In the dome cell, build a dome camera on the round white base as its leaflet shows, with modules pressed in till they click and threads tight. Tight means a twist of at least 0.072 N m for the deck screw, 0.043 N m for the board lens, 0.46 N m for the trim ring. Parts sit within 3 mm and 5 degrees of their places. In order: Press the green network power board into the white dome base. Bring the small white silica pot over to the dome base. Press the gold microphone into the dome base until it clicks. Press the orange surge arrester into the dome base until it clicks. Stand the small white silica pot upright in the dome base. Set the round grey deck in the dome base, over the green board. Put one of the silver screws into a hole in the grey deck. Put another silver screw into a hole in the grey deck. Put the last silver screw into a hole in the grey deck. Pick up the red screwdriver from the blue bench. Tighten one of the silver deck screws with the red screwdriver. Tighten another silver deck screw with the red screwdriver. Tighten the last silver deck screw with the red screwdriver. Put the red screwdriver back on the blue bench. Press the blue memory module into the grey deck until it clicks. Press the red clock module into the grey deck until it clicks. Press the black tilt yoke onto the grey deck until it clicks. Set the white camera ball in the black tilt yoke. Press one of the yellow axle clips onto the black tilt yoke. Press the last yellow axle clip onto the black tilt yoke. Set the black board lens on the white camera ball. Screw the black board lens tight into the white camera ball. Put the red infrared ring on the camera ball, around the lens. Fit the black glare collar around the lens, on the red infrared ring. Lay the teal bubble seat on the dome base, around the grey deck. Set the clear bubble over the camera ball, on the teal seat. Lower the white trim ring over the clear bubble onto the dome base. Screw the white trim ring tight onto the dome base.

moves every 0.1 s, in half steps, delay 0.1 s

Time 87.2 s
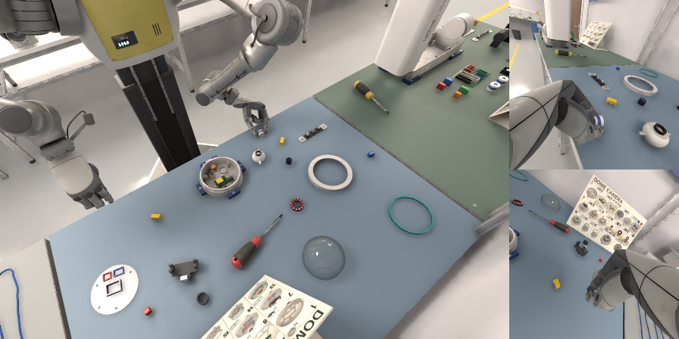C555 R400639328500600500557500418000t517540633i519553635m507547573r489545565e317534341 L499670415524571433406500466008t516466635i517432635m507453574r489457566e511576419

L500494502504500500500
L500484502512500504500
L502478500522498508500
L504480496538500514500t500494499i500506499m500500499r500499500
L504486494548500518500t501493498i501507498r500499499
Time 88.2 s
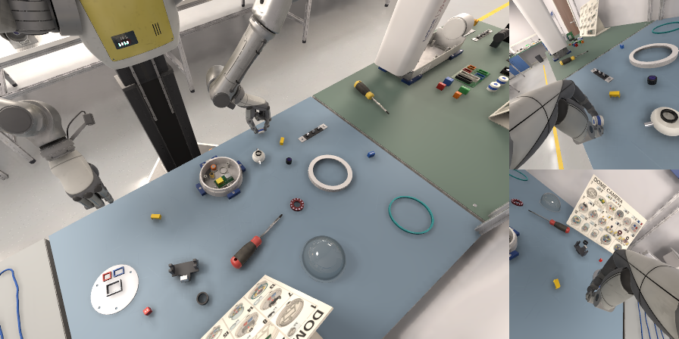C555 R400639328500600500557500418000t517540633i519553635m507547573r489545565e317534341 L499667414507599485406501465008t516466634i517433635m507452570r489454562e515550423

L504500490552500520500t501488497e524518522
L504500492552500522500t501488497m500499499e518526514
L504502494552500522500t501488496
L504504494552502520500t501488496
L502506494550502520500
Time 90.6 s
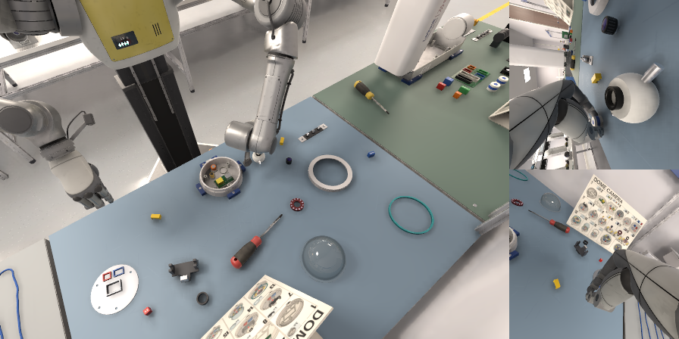C555 R400639328500600500557500418000t517540633i520553635m507547573r489545565e317534341 L498671413476571566406500465011t515468634i517431636m507452570r489454563e513568420

Lt499507500i500493500m500501503r500501504
Lt499505500m500502505r500501505
Lm499500503r500501506
Lm499500506r500501505
Lm499499505
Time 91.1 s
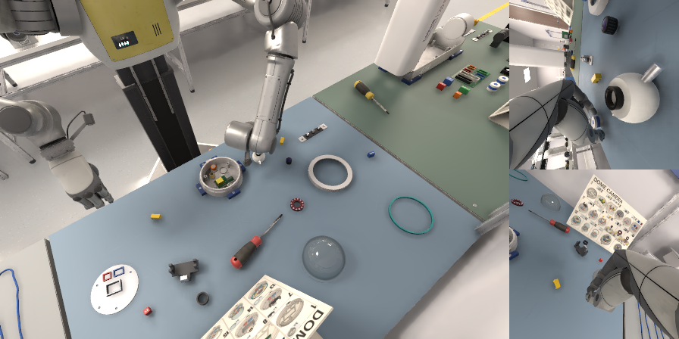C555 R400639328500600500557500418000t517540633i520553635m507547573r489545565e317534341 L498671413476571566406500465020t514474634i517424636m507453574r489456568e513568420

Lm500500505r500501502
hold
hold
hold
L498492506492512498500
L496482510482524496500
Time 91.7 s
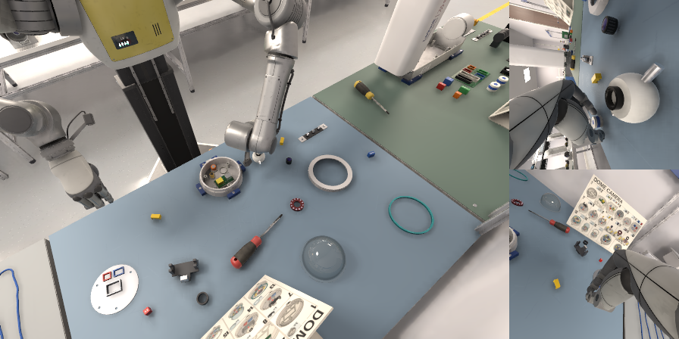C555 R400639328500600500557500418000t517540633i520553635m507547573r489545565e317534341 L498671413476571566406500466020t514475635i517424636m507453580r489457571e513568420

L494472516470536494500
L494464520460546492500
L496460524456554496500
L498460526456556500500
L498464524458550504500
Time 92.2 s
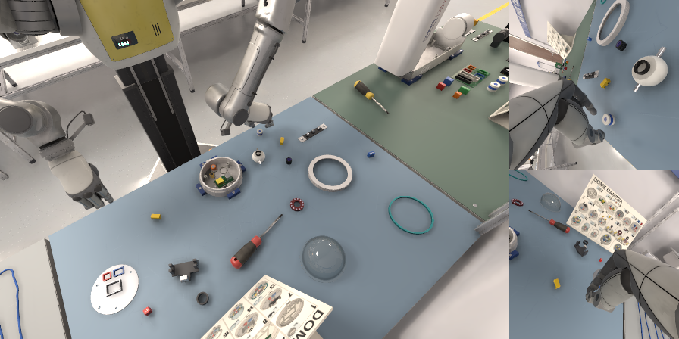C555 R400639328500600500557500418000t517540633i520553635m507547573r489545565e317534341 L498663417502590544400500505020t514475635i517424636m507453580r489457571e514551422

L496470522464544508500
L498476518472536508500e514460528
L500480514478528506500e512472524
Ri500503500 L500486510486518504500
L500492508492510504500
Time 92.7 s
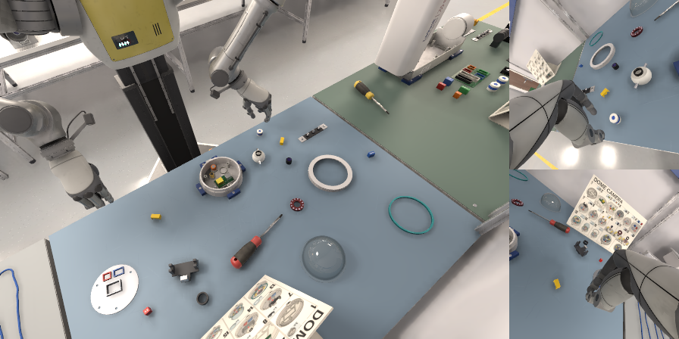C555 R400639328500600500557500418000t517540633i520553635m507547573r489545565e317534341 L498657420507599515408500539020t514475635i517424636m507453580r489457571e518538429

L500496504496504502500
hold
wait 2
L500500504
hold
hold
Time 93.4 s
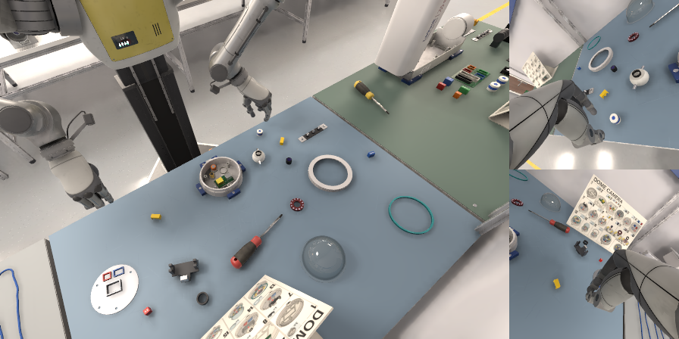C555 R400639328500600500557500418000t517540633i520553635m507547573r489545565e317534341 L498657420506599513409500542020t514475635i517424636m507453580r489457571e519536431

hold
L502516488
L502534474500502500500
L502546476
L500546486
L500538496498500500500
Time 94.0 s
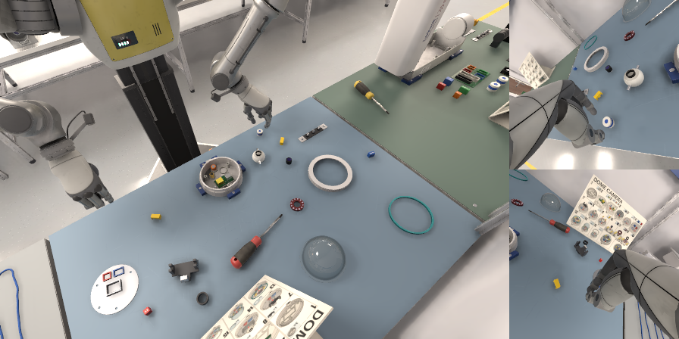C555 R400639328500600500557500418000t517540633i520553635m507547573r489545565e317534341 L498663416506599513409500542020t514475635i517424636m507453580r489457571e518542428

L500524500
L500512504
hold
hold
hold
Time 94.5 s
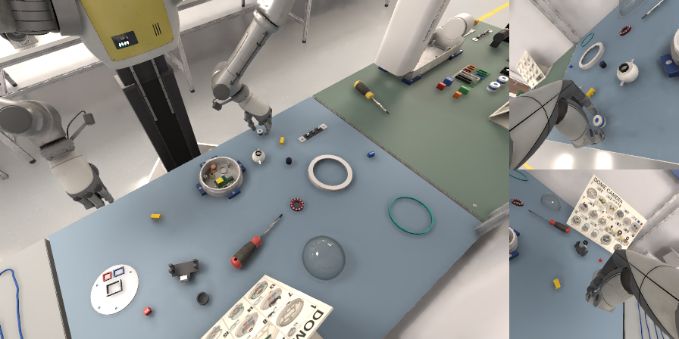C555 R400639328500600500557500418000t517540633i520553635m507547573r489545565e317534341 L498669415506599513409500542020t514475635i517424636m507453580r489457571e518548426

Lt501495500i500505500
Lt501494500i500507500
Lt501494500
Lt501495500i500507500
Lt501496500i500507500
Lt501495500i501507500
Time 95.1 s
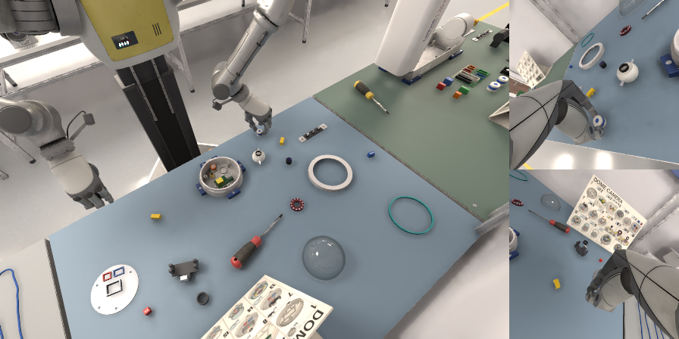C555 R400639328500600500557500418000t517540633i520553635m507547573r489545565e317534341 L498669415506599513409500542009t516467635i517432636m507453580r489457571e518548426

Lt500497499i500505498
Lt501491497i502510496m500500498r500500498
Lt501486495i502515494m500500496r500500497
Lt501484495r500500497
Lt501485495m500500497r500500497
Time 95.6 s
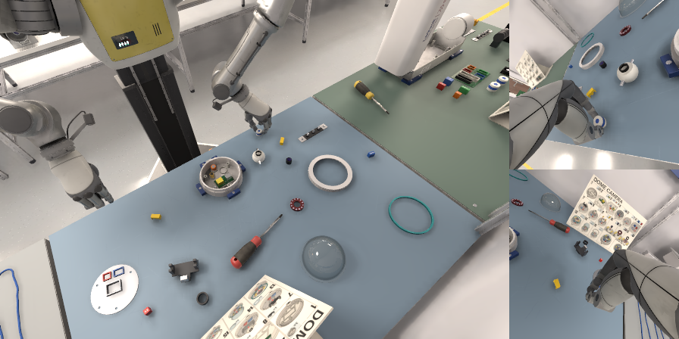C555 R400639328500600500557500418000t517540633i520553635m507547573r489545565e317534341 L498669415506599513409500542007t516467634i517435635m507453577r489457569e518548426

Lt501485496m500500497r500500497
Lt501485496m500500497r500500497
Lt501486496m500500497r500499497
Lt501485496m500500497r500499497
L500494502t501485496m500500497r500499497
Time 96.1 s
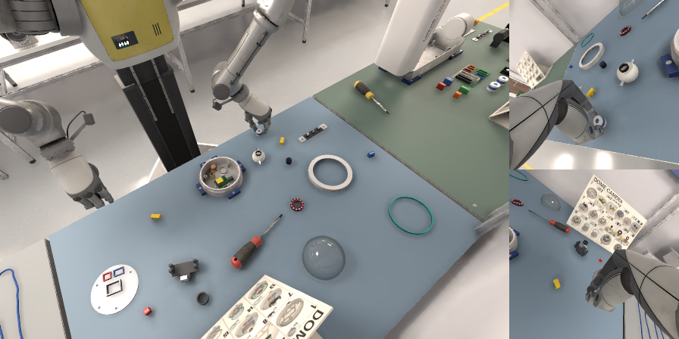C555 R400639328500600500557500418000t517540633i520553635m507547573r489545565e317534341 L498669415506599513409500542007t516466634i517435635m507453573r489456564e518548426

L500484502t501485496m500500497r500499497
L500468500t501485496m500500497
L496446496t501485496m500499497r500499498
L482434480500502500500t501485495r500498499e482436502
L464430456500504500500t501485495
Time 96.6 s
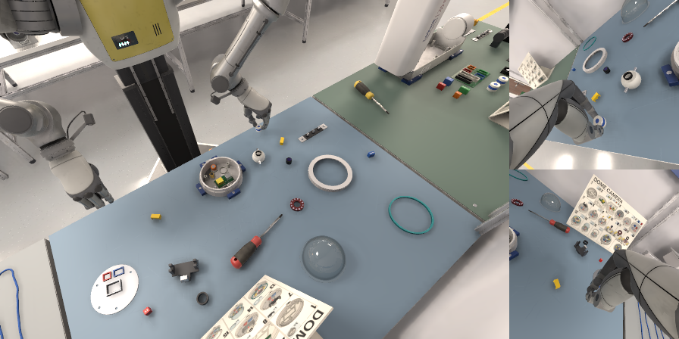C555 R400639328500600500557500418000t517540633i520553635m507547573r489545565e317534341 L497660414506599512409500542007t516466634i517435635m507452568r489454560e518542428

L446444430500506500500t501485495
L432464412500508500500t501486496
L426482406502510500500t501486496
L426494404500510500500t501486496
L430502412498508502500t501486496e444516452
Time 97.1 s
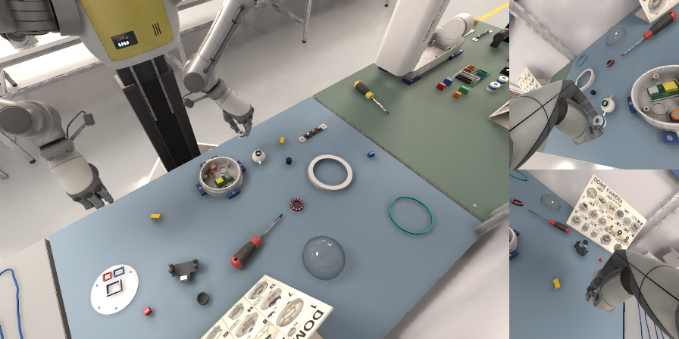C555 R400639328500600500557500418000t517540633i520553635m507547573r489545565e317534341 L481650393508599513413500549007t516466634i517434635m507451568r489453560e505532420

L438508422498508502500t501486496e448520458
L452512438498508502500t501486496
Ri500502500 L462518454t501486496
L476520470498504500500t500486496
L488518486t500486496
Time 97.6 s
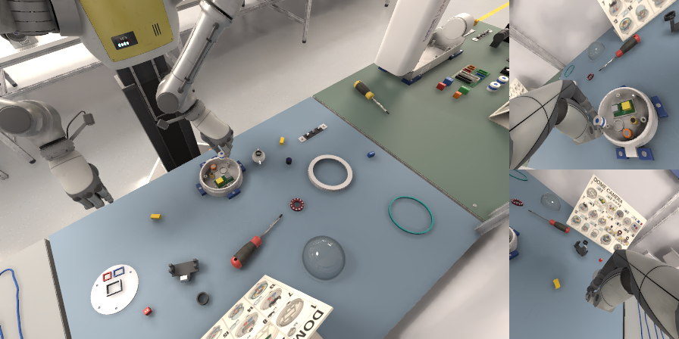C555 R400639328500600500557500418000t517540633i520553635m507547573r489545565e317534341 L468653375508599512415500553007t516466634i517434635m507451568r489453560e493538409

L496512496t500486496
Lt500486496
Lt500486496
Lt500485496
Lt500485496
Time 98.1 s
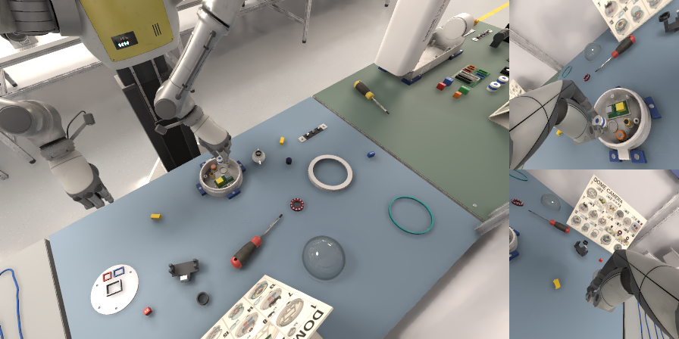C555 R400639328500600500557500418000t517540633i520553635m507547573r489545565e317534341 L467656373508599512416500554007t516466634i517435635m507451568r489453560e491540407

Lt500485496
Lt500485496
L502508502500500502500t500485495
L502528502t500485495
L504540502t500485495
L502542502t500486496
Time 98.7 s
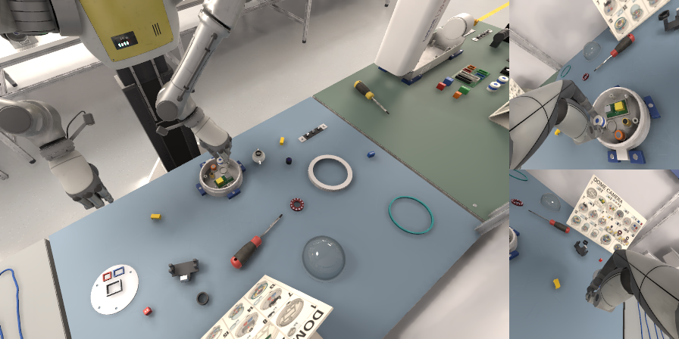C555 R400639328500600500557500418000t517540633i520553635m507547573r489545565e317534341 L467660373507599512416499554007t516466634i517434635m507451568r489453560e491545407

L500534502t500486496
L500522502t500486496
L500514504t500486496
L500510504t500486496
L500508502t500486496
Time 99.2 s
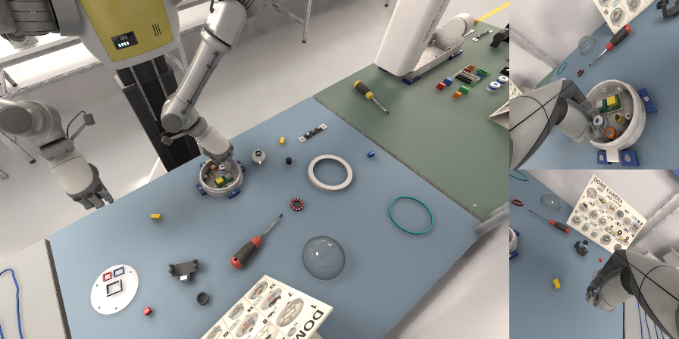C555 R400639328500600500557500418000t517540633i520553635m507547573r489545565e317534341 L467667373507599512416499554007t516466634i517434635m507451568r489453560e490550405

Lt500486496
L500502502t500486496
Lt500486496
Lt500486496
Lt500486496
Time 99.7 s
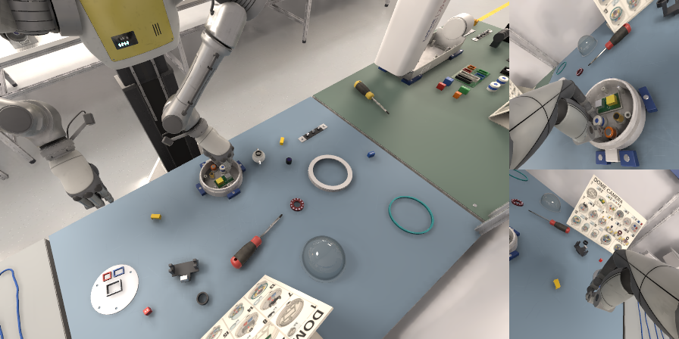C555 R400639328500600500557500418000t517540633i520553635m507547573r489545565e317534341 L467668373507599512416500554007t516466634i517434635m507451568r489453560e490550405

Lt500486496
L498500502t500493498i501507498
L496500504t500501500i500501500
Li500499500
Lt500501500
Lt500501500i500500499
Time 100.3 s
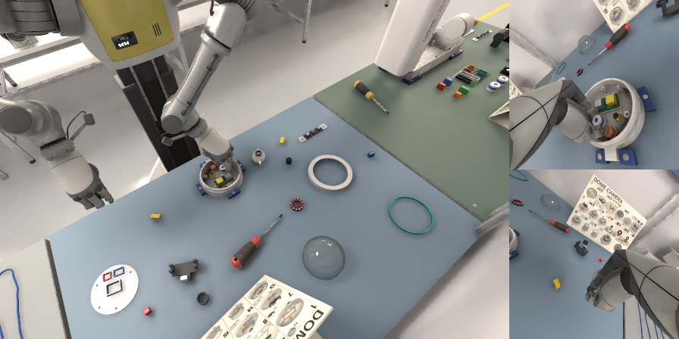C555 R400639328500600500557500418000t517540633i520553635m507547573r489545565e317534341 L467668373507599512416500554009t516467634i516432636m507451568r489453560e490550405

Lt500502500
Lt499504500i500497500
Li500497500
Lt500502500
hold
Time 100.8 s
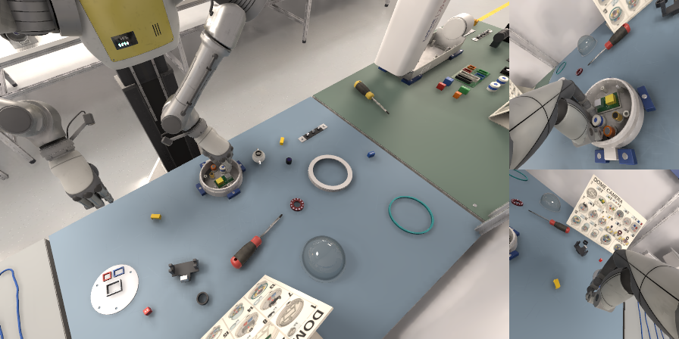C555 R400639328500600500557500418000t517540633i520553635m507547573r489545565e317534341 L466668373507599512416500554014t515470634i516428635m507452568r489453560e490551405

Li500501500
Li500501500
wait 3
Rt500502499i500506501m500500501
Rt499494501i499521504m499498512
Rt495473503i500543503m498510539r500500502
Rt492453501i505552500m499539556r500499504
Rt493458499i506545496m500564547r500499505
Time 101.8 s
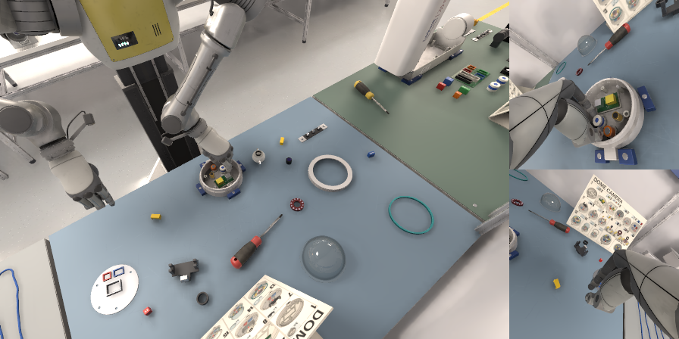C555 R400639328500600500557500418008t516533635i519569639m506545588r489544566e317534341 L467668373507599512416500554014t515470634i516429635m507452568r489453560e490551405

Ri506526495m502556523r500499504
Rt498489497m501527505
Rm501510500
Rt500498499
R500500498500506500500t501506501i500499501m500497500 L500494502
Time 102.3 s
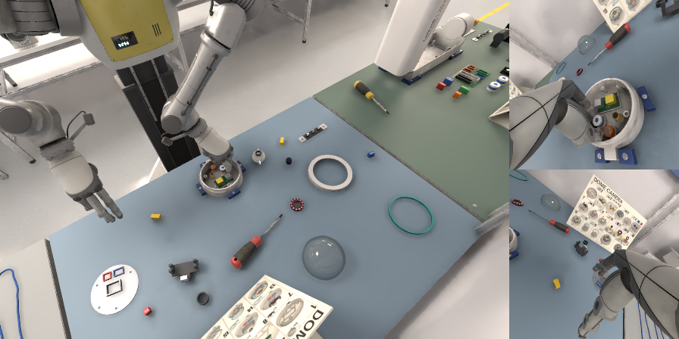C555 R400639328500600500557500418103t509489633i526611635m507610636r489543571e317534341 L467668373507599512416500554014t515471634i516429635m507452568r489453560e490551405

R502504490500518500500t501509501i500495500m500492499 L500482502
R504510478500532500500t502511501i500491501m500489500 L502466504i500499500m500500502r500501502
R504516466500546500500t502512501i500490500m500490500 L504450506m500501505r500503506
R504520458498558502500t502511500i500490500m500490500e560520472 L518444516498504500500m500501504r500503507
R504522454498564502500t502511500i500491499m500489500e570522472 L540446530498508502500m500501507r500502507
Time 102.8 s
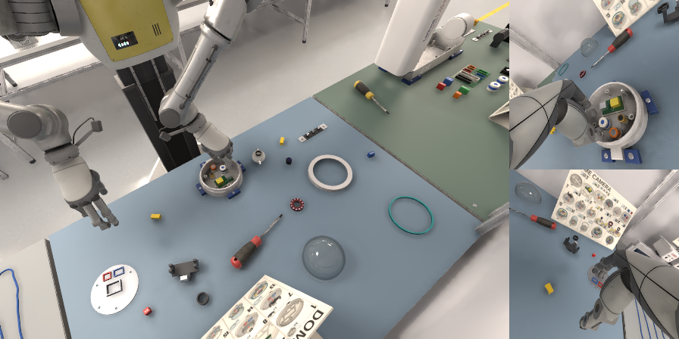C555 R400641323501600501538501407084t510501634i526602636m507601636r489543571e322536338 L467661374507599512416500554015t515471634i516428635m507452570r489454562e491545407

R508522452498566500500t502510500i500491500m500489500e570526474 L564456548498512504500m500500505r500501505
R508524452498566500500t502510500i500490500m500489500 L580462562496516504500m500500505r500500504
R506522452498566502500t501503500i500494500m500495500 L588464566494518504500
R504522452500566502500t500502500i500496500m500496500 L590468568496518504500m500500502r500500501e574452588
R504522450498566500500t500499500i500499500m500499500 L590470568496516502500m499500502e570454596
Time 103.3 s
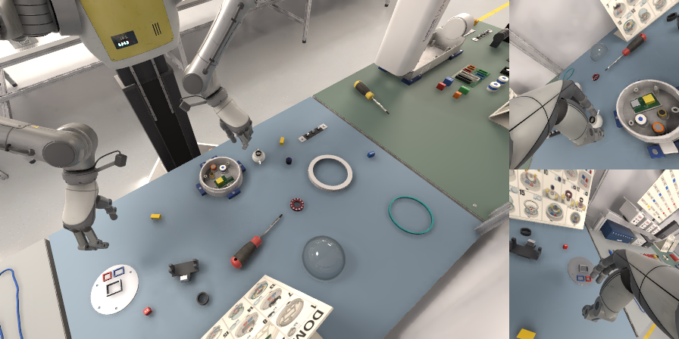C555 R401648310500600501479501402054t513516634i526587636m507585636r489543571e338543332 L484650385505600507423500564014t515471634i516427635m507453577r489456571e507531422

R504524450498566500500t500509499i499495500m500495499r500500499 L590472570496516504500m499500502e584472620
R504522450498564502500t500501500i500498500m500499500r500500501 L588472568496518504500m500500502e600496652
R506522454500562502500t500502500m500499500r500500501 L588474568496518504500e598514674
R506520458498558500500i500499500m500502500r500500501 L582476564496516504500e578522676
R504516462498552500500i500499500 L572478554496512504500e554524662
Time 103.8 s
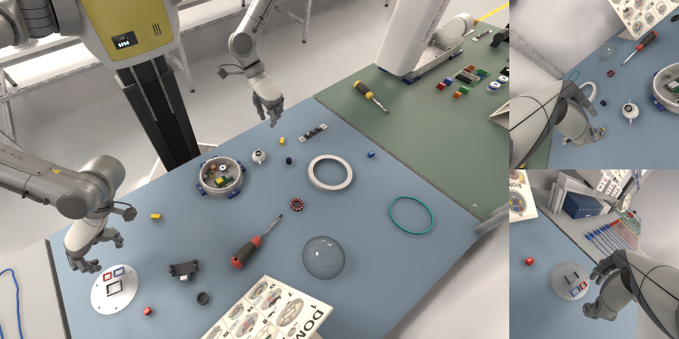C555 R402654296500600501428500431048t513519634i526584636m507582635r489543572e352554329 L507643402503600503435500576014t515471634i516427635m507453580r489457571e530525457

R500514468498544500500m500501500 L556482544498510504500e532522632
R500512474498534500500 L544484534498510502500e514514598
R500508480498524498500 L530488524e506506564
R498506488500514498500 L520492514498504502500e502506538
R498502494500508500500 L510496508e502506518
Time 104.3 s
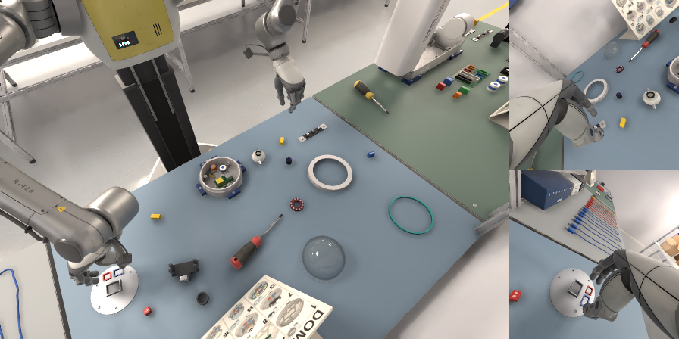C555 R404658288500600500407500462048t513519634i526583636m507583635r489543572e361562329 L521639413500600500442500582014t515471634i516427635m507453580r489457571e538529490

Le502504504
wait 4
L498498502
hold
hold
L496498500
hold
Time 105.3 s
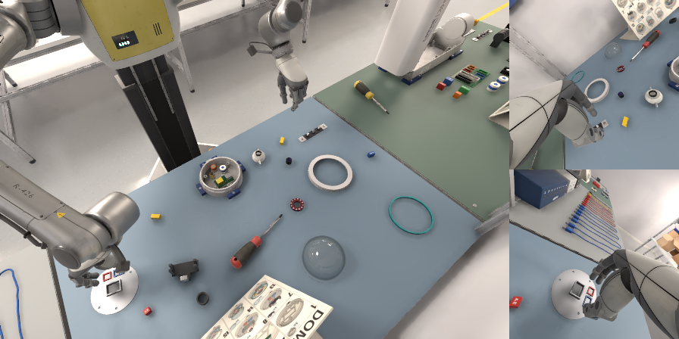C555 R404659287500600500406500466048t513519634i526583636m507583635r489543572e362563329 L523638414500600500443500582014t515471634i516427635m507453580r489457571e538530493

L498498502
hold
R498500500
R494514488500494500500
R492528476500490500500
R494540476498492500500 L498498500
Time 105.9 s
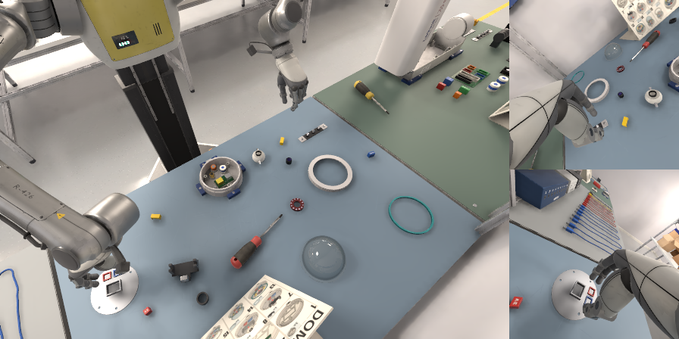C555 R403661285500600501407500463048t513519634i526583636m507583635r489543572e362566329 L523638414500600500443500582014t515471634i516427635m507453580r489457571e538530493

R496542486498494500500
R498536494
R498522500
R498512502
hold
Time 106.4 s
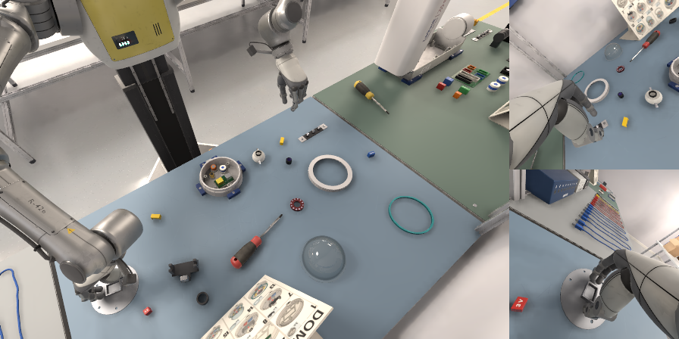C555 R403669282499600500408500460048t513519634i526583636m507583635r489543572e365571329 L523638413500600500443500582014t515471634i516427635m507453580r489457571e538530493

hold
hold
Rt501503500i500496500m500497500
Rt501505500i500495500m500495500
Ri500494500m500495500
Rt501504500i500494500m500495500
